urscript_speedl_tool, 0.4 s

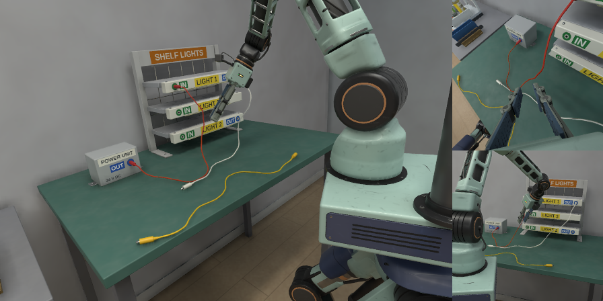R -54 205 927, -57 82 -7, -13 0 99, 30. Base. Camera 1193, -3 34 94, 100 9 0

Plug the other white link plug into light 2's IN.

speedl(in_tool([0.049, -0.161, 0.168, 0.35, -0.01, -0.50]), a=5)
rq_move(200)
set_base([0.000, 0.000, 0.000])
